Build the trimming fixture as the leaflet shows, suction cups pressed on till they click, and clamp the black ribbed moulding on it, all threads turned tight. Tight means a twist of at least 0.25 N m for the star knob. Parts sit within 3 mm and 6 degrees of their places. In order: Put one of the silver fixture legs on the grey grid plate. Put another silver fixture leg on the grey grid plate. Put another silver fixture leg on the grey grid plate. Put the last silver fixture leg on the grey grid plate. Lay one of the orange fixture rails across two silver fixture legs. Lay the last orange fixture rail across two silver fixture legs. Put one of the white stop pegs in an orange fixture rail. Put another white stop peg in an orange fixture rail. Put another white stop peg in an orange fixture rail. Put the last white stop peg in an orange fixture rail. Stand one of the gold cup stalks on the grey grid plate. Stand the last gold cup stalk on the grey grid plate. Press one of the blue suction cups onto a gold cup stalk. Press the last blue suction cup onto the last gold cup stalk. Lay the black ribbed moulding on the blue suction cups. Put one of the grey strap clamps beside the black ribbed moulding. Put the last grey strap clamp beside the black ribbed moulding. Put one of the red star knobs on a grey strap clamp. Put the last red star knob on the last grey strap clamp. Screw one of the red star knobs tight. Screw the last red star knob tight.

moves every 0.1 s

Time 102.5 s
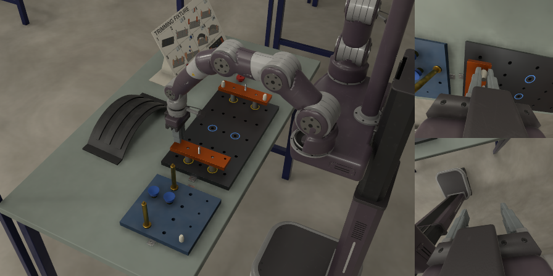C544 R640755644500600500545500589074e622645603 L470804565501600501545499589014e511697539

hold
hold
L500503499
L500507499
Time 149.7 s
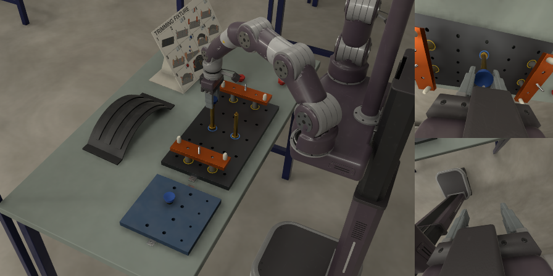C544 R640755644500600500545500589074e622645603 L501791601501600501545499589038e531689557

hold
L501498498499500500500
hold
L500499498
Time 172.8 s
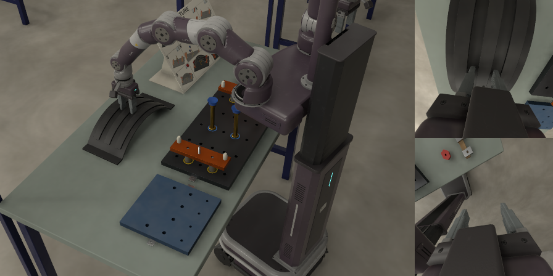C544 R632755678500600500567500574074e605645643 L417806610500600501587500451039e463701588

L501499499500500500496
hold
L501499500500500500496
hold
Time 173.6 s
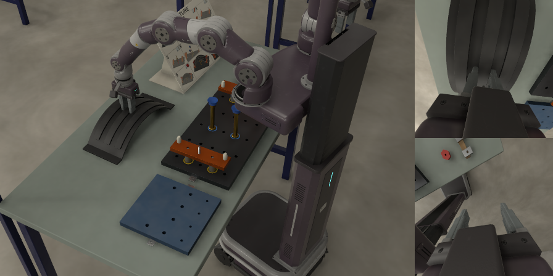C544 R632755678500600500567500574074e605645643 L417806610500600500587500451027e463701588

L500499499500500500496
L500499499500500500505
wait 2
L500489499
L502477498500500500505
L507463496
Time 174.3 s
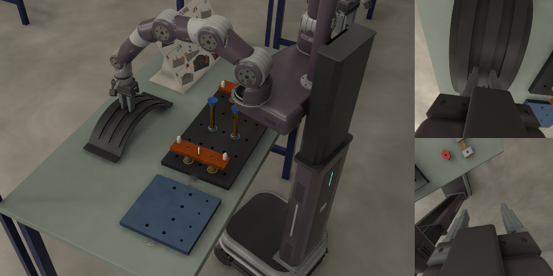C544 R632755678500600500567500574074e605645643 L417802609500600500587500451025e464698587

L515455494
L520452492
L523453490
L524454489
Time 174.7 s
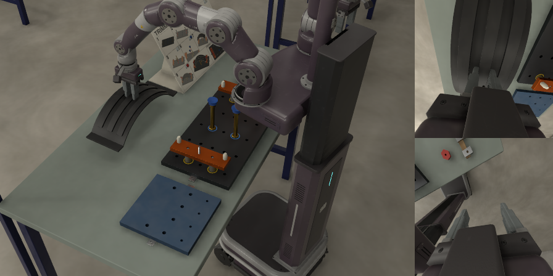C544 R632755678500600500567500574074e605645643 L424784606500600500587500451024e471681584

L524454490500500500505
L521458491
L519464492
L515472493
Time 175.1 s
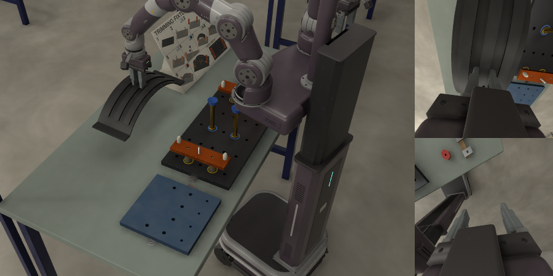C544 R632755678500600500567500574074e605645643 L433768603499600500587501451024e482666580

L511479495
L505488497
L502494499
hold
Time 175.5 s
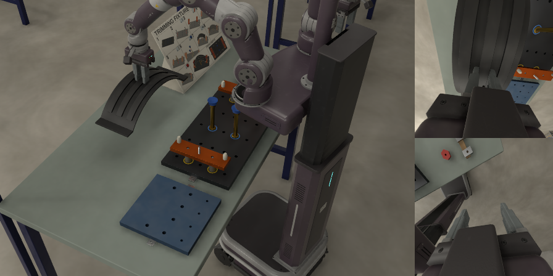C544 R632755678500600500567500574074e605645643 L435763601500600500587500451023e485663578

hold
hold
B497494500
B491484500
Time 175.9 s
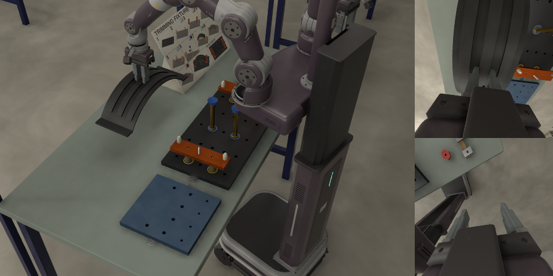C544 R632755678500600500567500574074e606645644 L436763602500600500587500451023e486663579

B483473500
B477463500
B472454500
B468447500
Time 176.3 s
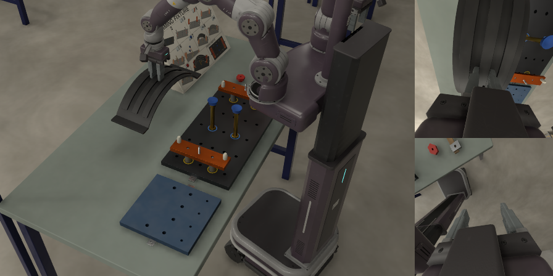C544 R649755683500600500567500574074e622645649 L452763606500600500587500451023e502662583

B466444500
B465443500
B466445500
L500498499500500500505 B469449500
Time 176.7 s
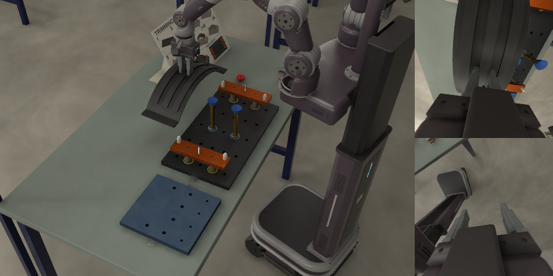C544 R675755691500600500567500574074e648645656 L478763615500600500587500451023e528663591

B473455499
B478464499
B484474500
B491486500
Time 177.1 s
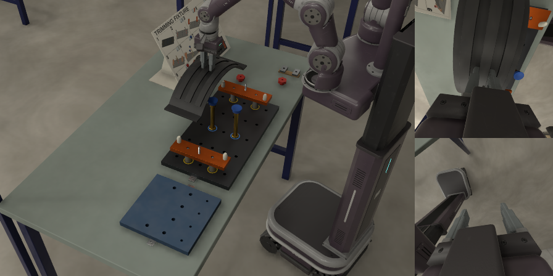C544 R694756697500600500567500574074e665644661 L497762620499600500587501451023e545663597

hold
hold
hold
hold
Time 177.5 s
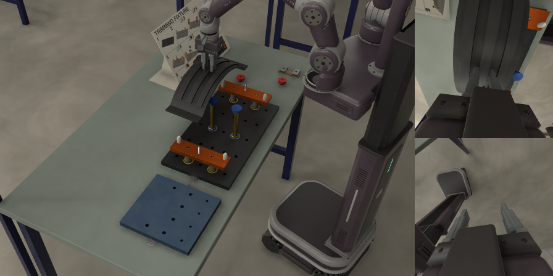C544 R693755697500600500567499574074e667644662 L496763620500600500587500451023e547663597

hold
hold
hold
hold
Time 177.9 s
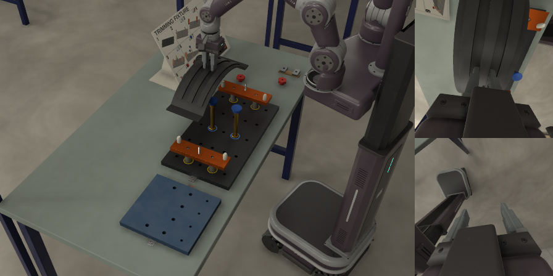C544 R694755697500600500567500574074e667645662 L497763621500600500587500451023e547663597

hold
hold
L495501495
L488505491500499500500
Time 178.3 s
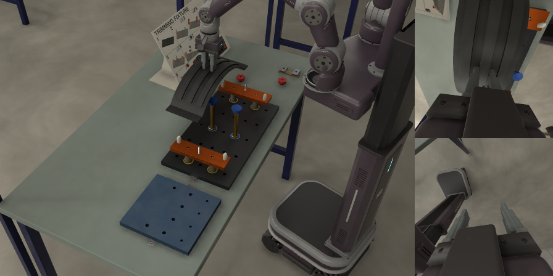C544 R694755697500600500567500574074e667645662 L496763620500600500587500451023e546663597

L480509485500497500500
L475512482500497500500
L475513482500497500500
L479512485
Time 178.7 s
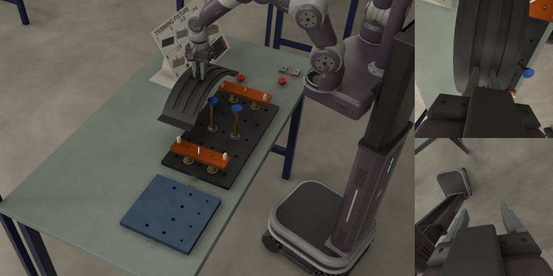C544 R694755697500600500567500574074e667645662 L486769614501600500589499454023e538669595

L487511490
L494510495500499501500
L499505498
hold
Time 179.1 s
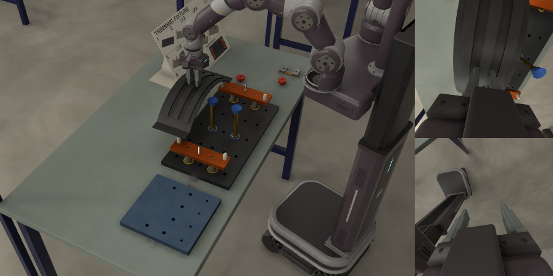C544 R694755697500600500567500574074e667645662 L482774611500600500589500455023e534674594

hold
hold
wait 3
L511498495
L520498490
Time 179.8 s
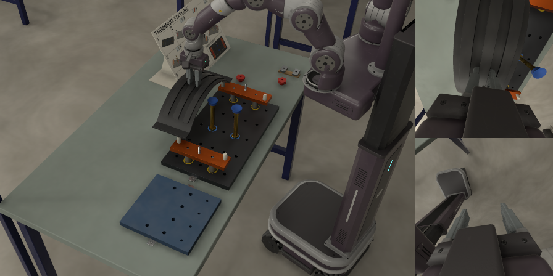C544 R694755697500600500567500574074e667645662 L483774611500600500589500455023e535673594

L527498485
L528497484499500500500
L529498484
L529498485
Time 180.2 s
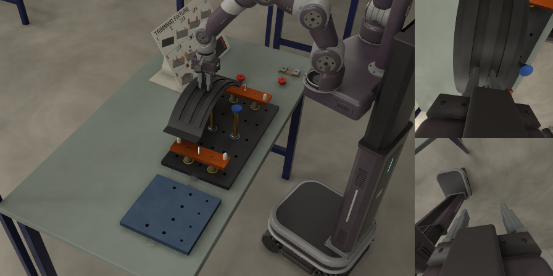C544 R694755697500600500567500574074e667645662 L494774604499600500589501455023e541667591

L529499485
L528498485
L528498485
L526498487499501500500
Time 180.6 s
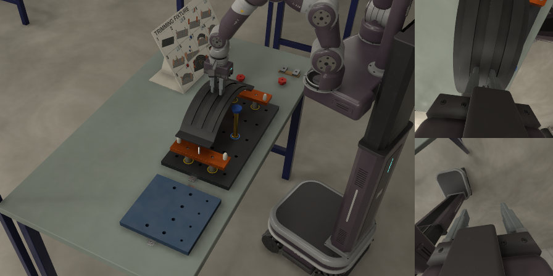C544 R694755697500600500567500574074e667645662 L506774598499600500589500455023e548662588

L519500493
L512502500498500500500
L506503504
L504503505499500500500
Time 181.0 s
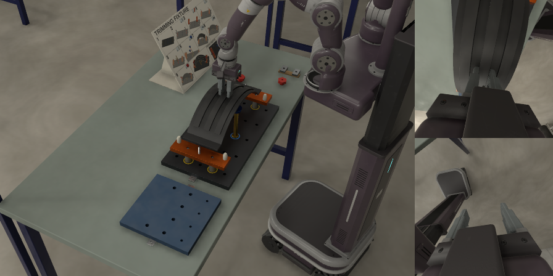C544 R694755697500600500567500574074e667645662 L511776597499600497589500455023e550661588

L502501504
hold
L501501499
L501504499
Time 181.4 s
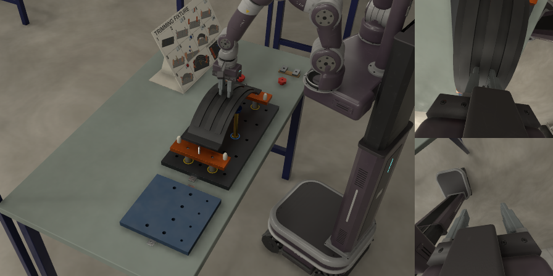C544 R694755697500600500567500574074e667645662 L512777598499600497589500455023e550662589

L500506499501500500500
L500506499
L499507498502500499500
L499507497502500499500
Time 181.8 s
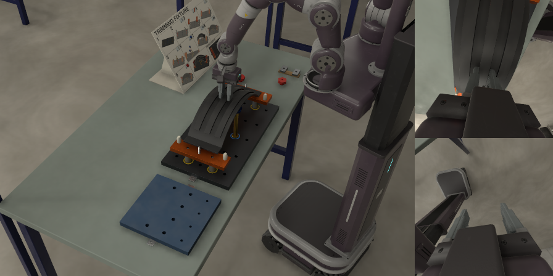C544 R694755697500600500567500574074e667645662 L512781597500600499589500455023e547664588

L499507497502500499500
L500506497
hold
L501499499501500500500
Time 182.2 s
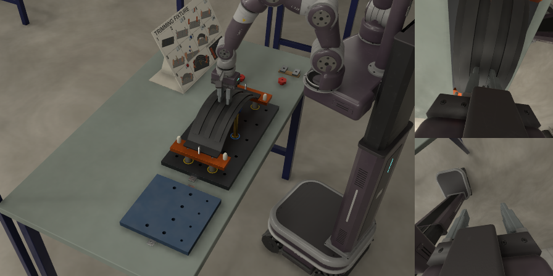C544 R694755697500600500567500574074e667645662 L511784596500600500589500455023e545666588

L501498500
hold
hold
hold
L501500500500500500519
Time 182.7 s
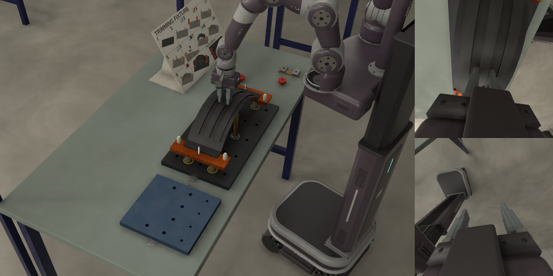C544 R694755697500600500567500574074e667645662 L511784596500600501589500455023e545666587

hold
hold
hold
L500498499
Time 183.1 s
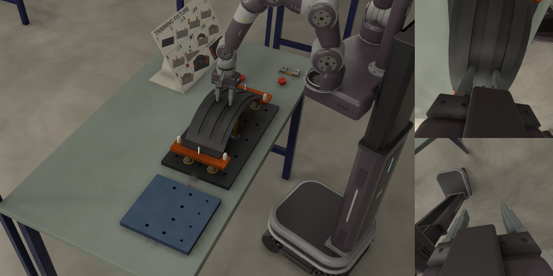C544 R694755697500600500567500574074e667645662 L511784597500600501589500455042e545666587

L500488499
L502478502
L513482515
L525495530
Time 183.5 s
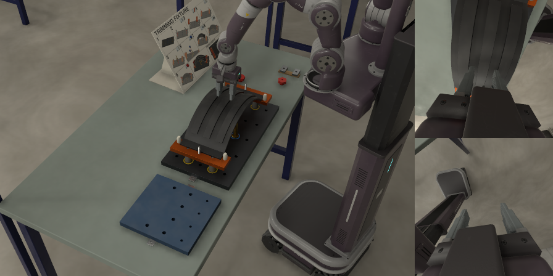C544 R694755697500600500567500574074e667645662 L513778599500600501589500455042e550662588

L532507539
L534512542
L534515542
L535515542
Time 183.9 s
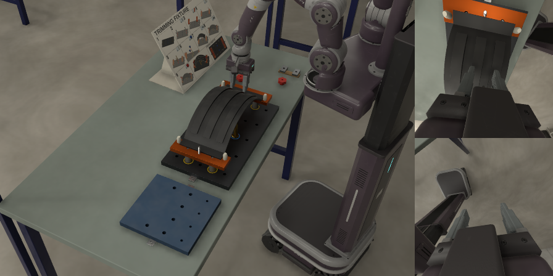C544 R694755697500600500567500574074e667645662 L525781613500600500589500455042e554663599

L535515542
L536516542
L535515543
L535515543
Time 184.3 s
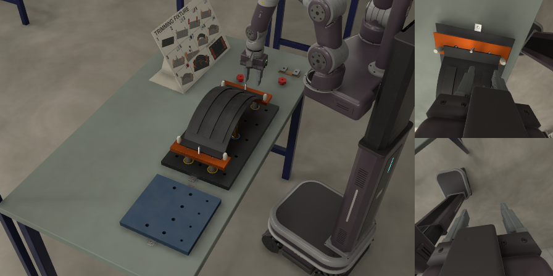C544 R694755697500600500567500574074e667645662 L539788630500600500589500455042e560667612

L535515543
L535516542
L535515542
L535515542
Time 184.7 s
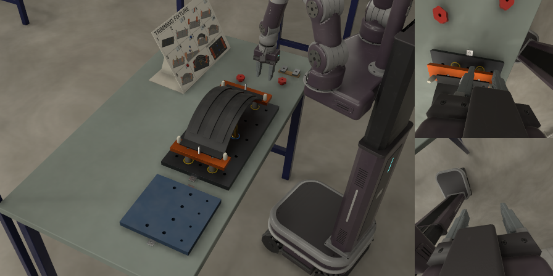C544 R694755697500600500567500574074e667645662 L555795650500600500589500455042e567673625

L535515542
L535516542
L535515542
L535515542
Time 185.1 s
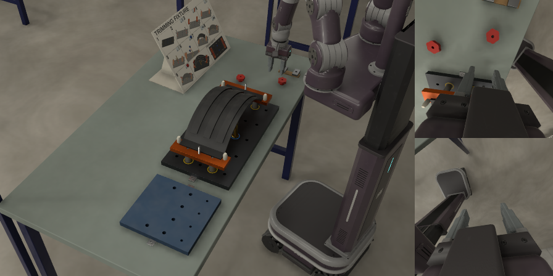C544 R694755697500600500567500574074e667645662 L570801668500600500589500455042e577682637

L534515542501499500500
L534515542
L535515542
L534516541
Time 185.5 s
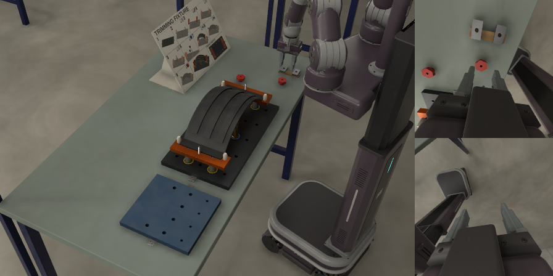C544 R694755697500600500567500574074e667644662 L584807685499600499589500455042e587693646

L531517537
L526519531
L517520520
L508519509
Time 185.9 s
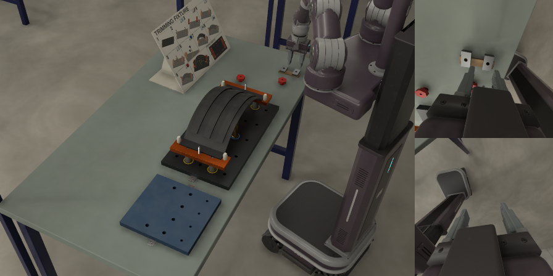C544 R694755697500600500567500574074e667644662 L595815698500600499589500455042e593706652

L502512502
L500505500
hold
hold
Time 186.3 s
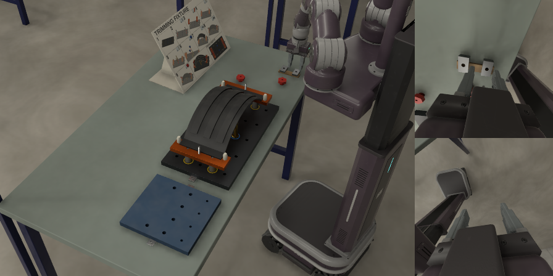C544 R694755697500600500567500574074e667644662 L595818699500600500589500455042e593709652

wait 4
L499499499
hold
L499499499
hold
hold
L503507497500501500500
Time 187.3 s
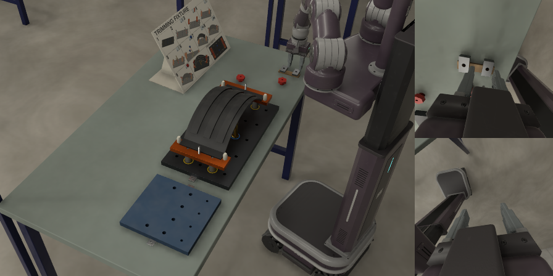C544 R694755697500600500567500574074e667644662 L595819699500600500589500455042e593709652

L507515495500502500500
L506518495
L502516497
L500509499
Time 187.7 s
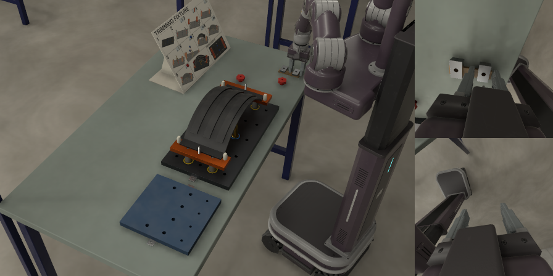C544 R694755697500600500567500574074e667644662 L597825697500600500589500454042e594714653

hold
hold
L500499499500500500473
hold
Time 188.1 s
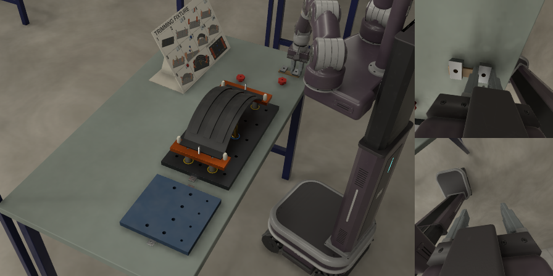C544 R694755697500600500567500574074e667644662 L597826697500600500589500454025e594715653

hold
hold
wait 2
L499488499
L499474499
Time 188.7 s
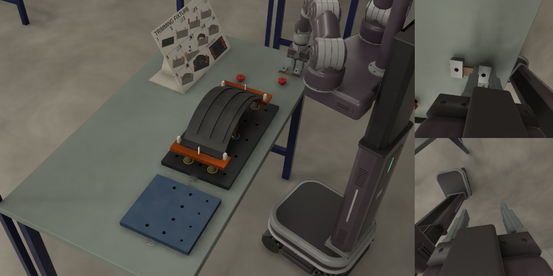C544 R694755697500600500567500574074e667644662 L597823697500600500589500454025e594714653

L500459499
L500450498
L500444498
L499443499
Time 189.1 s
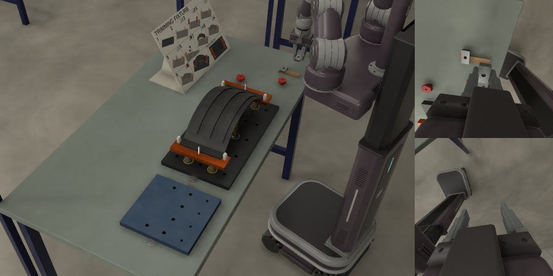C544 R694755697500600500567500574074e667644662 L597803697500600501589500454026e594697649

L499443498
L497444495499498500500
L490450485499491500500
L481459474500484500500
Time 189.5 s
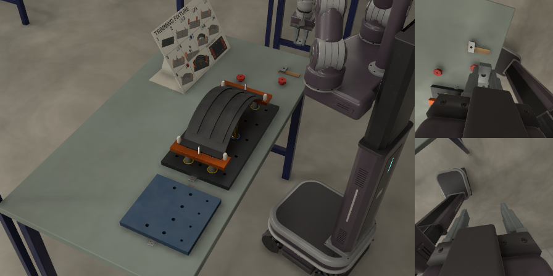C544 R694756697500600500567500574074e667644662 L594782694500600501592500461026e593680642

L473473463500479500500
L469486457499475500500
L467495454498473499500
L467499453499472500500
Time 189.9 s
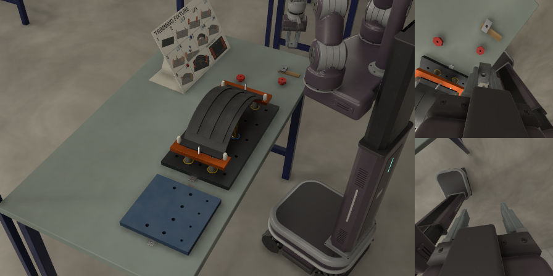C544 R694755697500600500567500574074e667644662 L582777677501600501600499495026e587669631

L467500453499472500500
L467499453499472500500
L466499453499472500500
L466499453499472500500
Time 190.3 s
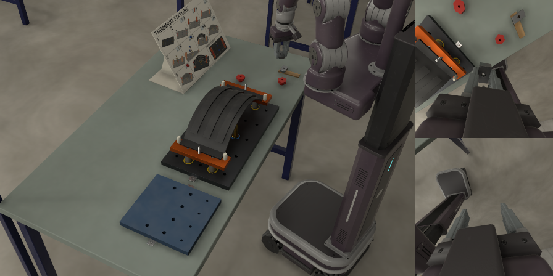C544 R694755697500600500567500574074e667645662 L568777658501600501594499535026e580663621

L466499453499472500500
L467499453499472501500
L467500453499472501500
L467500453499472500500
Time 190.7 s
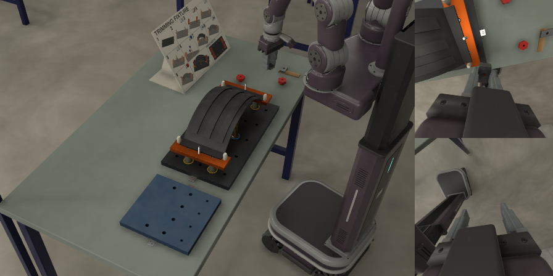C544 R694755697500600500567500574074e667645662 L554777640501600501573499568026e572659611

L466499453499472500500
L466499453499472501500
L466499453498472501500
L467500453498472500500
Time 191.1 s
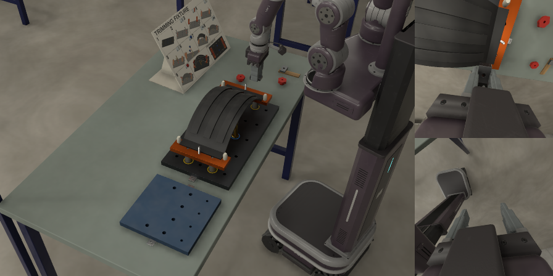C544 R694755697500600500567500574074e667645662 L540777621501600501541499591026e565658601

L467499454499472500500
L467499454499472501500
L466499453498472501500
L466500453498472501500
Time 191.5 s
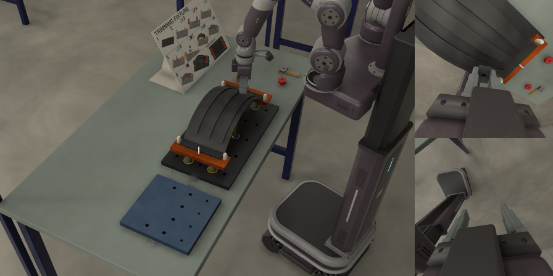C544 R694755697500600500567500574074e667645662 L527777603501600501503499600026e558658591

L467500453498472501500
L467499454499472501500
L466499454499472500500
L466499453499472500500
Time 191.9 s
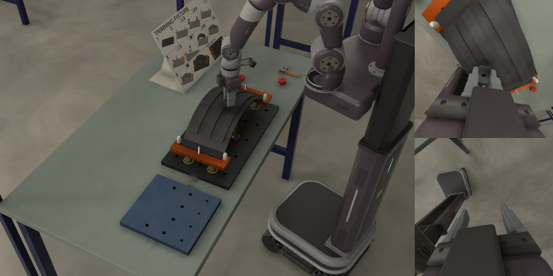C544 R694755697500600500567500574074e667645662 L513777584501600501464499593026e551660581

L467500453498472500500
L467499454498472501500
L467499454499472501500
L467500454499472501500
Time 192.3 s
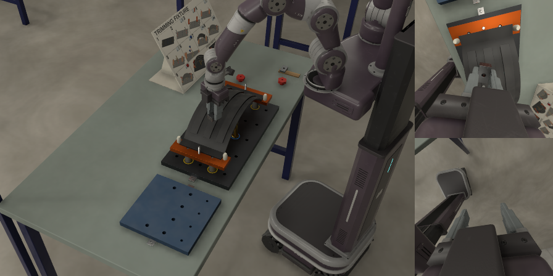C544 R694755697500600500567500574074e667645662 L499777566501600501430500572026e543665571

L468506455499472500500
L471514459499475500500
L479526470499482501500
L487534483499489501500
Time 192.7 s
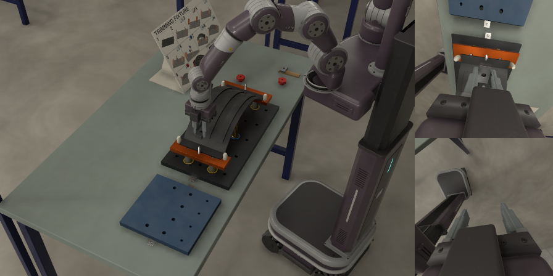C544 R694755696500600500567500574074e667645662 L489785551501600501412501548026e535674562

L495532493
L499523498
L501512500
hold
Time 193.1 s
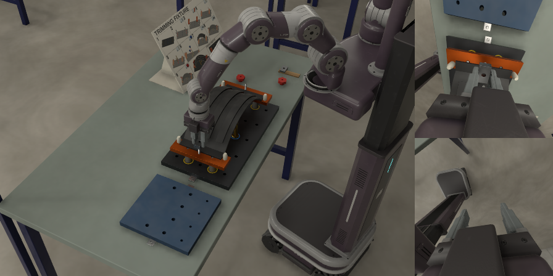C544 R694755697500600500567500574074e667645662 L488793550501600500411501545026e530682560

hold
hold
hold
L500499500
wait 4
L501499501
hold
L501498501
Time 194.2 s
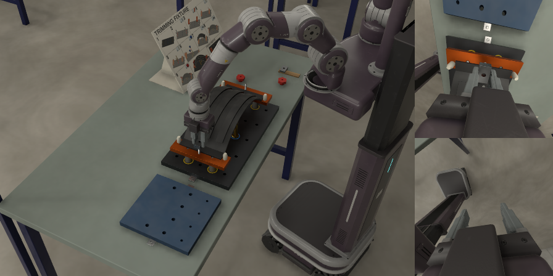C544 R694755697500600500567500574074e667645662 L488794550501600500411501545026e530682560

hold
hold
hold
L500502501
L500505501
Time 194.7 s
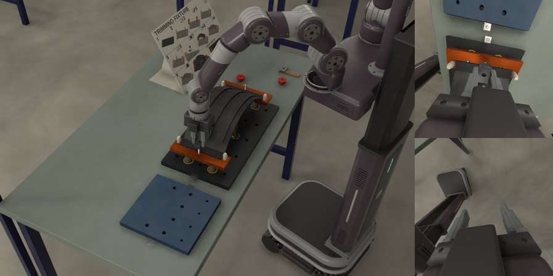C544 R694755697500600500567500574074e667645662 L488794551501600500411501545026e530682560

L499507501
L499506501
L500506501
L500504501
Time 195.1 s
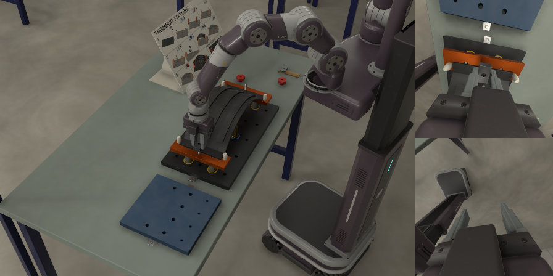C544 R694755697500600500567500574074e667645662 L487796551501600500411501545026e529685560

L501504501
L501504501
hold
hold
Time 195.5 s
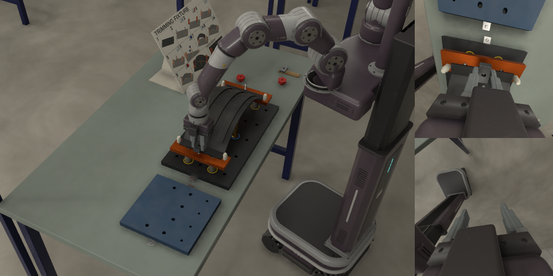C544 R694755697500600500567500574074e667645662 L487799551501600500411501545026e528686560

hold
L501504500
L501509500
L501511501
